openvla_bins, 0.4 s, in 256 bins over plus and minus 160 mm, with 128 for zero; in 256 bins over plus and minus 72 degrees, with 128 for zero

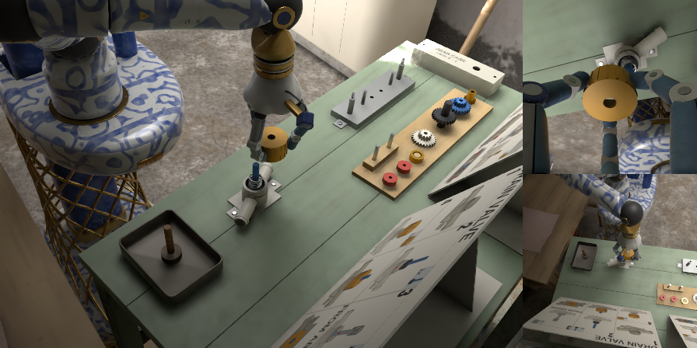R 17 -54 874, -1 69 72, -100 0 -2, 49, tips 0 -33 146, 28 16 146, -28 16 146. Camera 717, 3 -70 -71

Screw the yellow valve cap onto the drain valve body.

110 152 139 128 126 125 62 128 128 128 128 128 128 128 128 128
